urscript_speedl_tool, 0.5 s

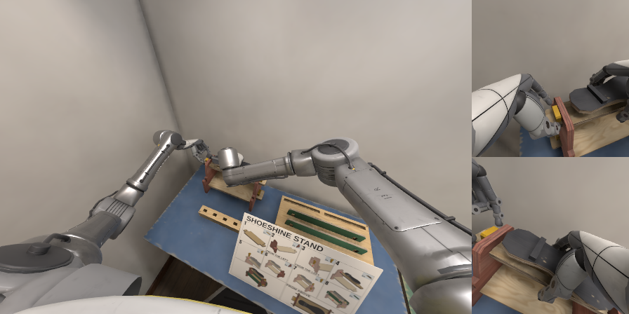R -23 625 531, -13 99 6, 42 0 91, 77, tips 11 4 134, 25 98 136, 7 98 135, -11 98 132. L -161 602 593, 47 86 -21, -40 0 -92, 26, tips 14 -21 134, 16 -80 136, 7 -47 80, -11 -43 71. Base. Camera 804, 0 71 70, 100 0 0

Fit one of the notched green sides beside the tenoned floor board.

speedl(in_tool([0.000, 0.000, 0.000, 0.00, 0.00, 0.00]), a=5) # right
rq_move(66) # right
set_thumb([0.000, 0.000, 0.000]) # right
set_index([0.000, 0.000, 0.000]) # right
set_middle([0.000, 0.000, 0.000]) # right
set_ring([0.000, 0.000, 0.000]) # right
speedl(in_tool([0.029, 0.058, -0.133, 0.08, -0.30, 0.02]), a=5) # left
rq_move(192) # left
set_thumb([0.000, 0.000, 0.000]) # left
set_index([0.000, 0.000, 0.000]) # left
set_middle([0.000, 0.000, 0.000]) # left
set_ring([0.000, 0.000, 0.000]) # left
set_base([0.000, 0.000, 0.000])
